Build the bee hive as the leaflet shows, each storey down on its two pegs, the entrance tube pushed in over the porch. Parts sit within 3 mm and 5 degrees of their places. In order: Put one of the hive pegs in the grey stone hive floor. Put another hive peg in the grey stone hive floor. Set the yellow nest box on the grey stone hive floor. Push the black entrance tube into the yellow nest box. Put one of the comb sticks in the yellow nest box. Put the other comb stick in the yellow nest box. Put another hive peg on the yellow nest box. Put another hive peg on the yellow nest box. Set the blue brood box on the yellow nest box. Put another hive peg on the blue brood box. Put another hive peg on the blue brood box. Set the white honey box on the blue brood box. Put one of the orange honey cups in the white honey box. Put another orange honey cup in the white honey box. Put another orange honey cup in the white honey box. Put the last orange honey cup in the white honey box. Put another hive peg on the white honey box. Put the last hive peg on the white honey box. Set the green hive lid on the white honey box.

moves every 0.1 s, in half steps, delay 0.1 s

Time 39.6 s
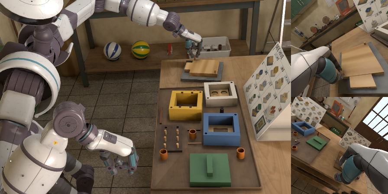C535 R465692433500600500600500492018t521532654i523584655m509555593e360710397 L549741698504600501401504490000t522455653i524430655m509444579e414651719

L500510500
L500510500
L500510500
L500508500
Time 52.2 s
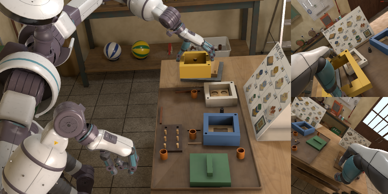C535 R465692433500600500600500492018t521532654i523584655m509555593e360710396 L542712634500600499400500504119t521526644i530356643m506356646e430633710

L510496527503464500500
L511498529503464500500
L511498529500464500500e515492489
L511498529500464500500t501476508i499516506m500512503
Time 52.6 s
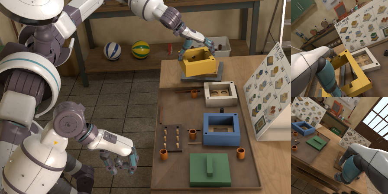C535 R465692433500600500600500492018t521532654i523584655m509555593e360710396 L545712640500600500403500476119t521526644i530356643m506356646e432633708

L511500529503464500500
L512502531503464500500
L514502532501464502500
L514502532501464502500e519490486
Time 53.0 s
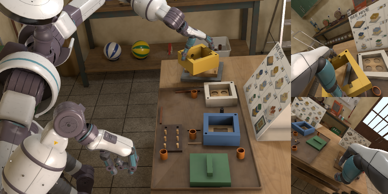C535 R465692433500600500600500492018t521532654i523584655m509555593e360710397 L548712647500600500413500451119t521526644i530356644m506356646e436632706

L513502535502464499500
L514500537502464499500
L517506540501464502500
L519506543501464502500
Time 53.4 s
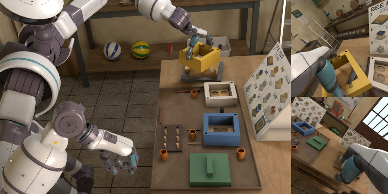C535 R465692433500600500600500492018t521532654i523584655m509555593e360710397 L551713655500600499430500428119t521526644i530356644m506356646e441632703

L520510547501464502500e526500481
L522510551502464499500e526502481
L524514557502464499500e526506481
L525518561503466500500e527510480
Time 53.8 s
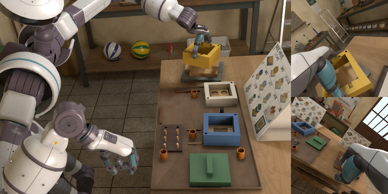C535 R465692433500600500600500492018t521532654i523584655m509555593e360710396 L556716666500600499453499412119t522526644i530356644m506356646e446633699

L521528556503468500500e526514481
L516540543500474500500e525522484
L511536525500484500500e516516488
L503528508502492499500
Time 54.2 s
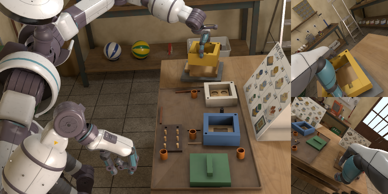C535 R465692433500600500600500492018t521532654i523584655m509555593e360710397 L560723677499600499473499404119t522526644i530356644m506356646e451637696

L500510497
L496506498
hold
hold
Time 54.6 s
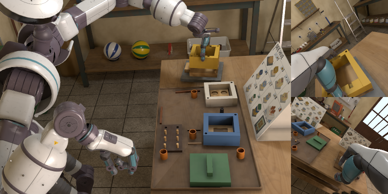C535 R465692433500600500600500492018t521532654i523584655m509555593e359710397 L560726677500600500475500403119t522526644i530356644m506356646e452638695

hold
L500498500
L499502498
L497506500500502497500
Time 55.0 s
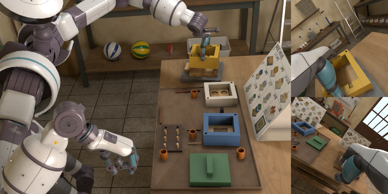C535 R465692433500600500600500492018t521532654i523584655m509555593e359710397 L560727677500600500475500403119t522526644i530356644m506356646e452638695

L496508498
L496506498t499476507m501512503
L499506498
L500508500
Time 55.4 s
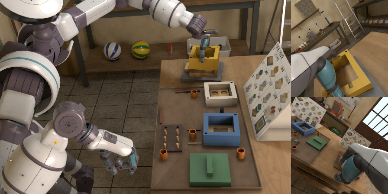C535 R465692433500600500600500492018t521532654i523584655m509555593e359710397 L560729677501600500474500403119t521526644i530356644m506356646e451639696

L500508500500500497500
L500506500
L497506500500500500500
L499506498
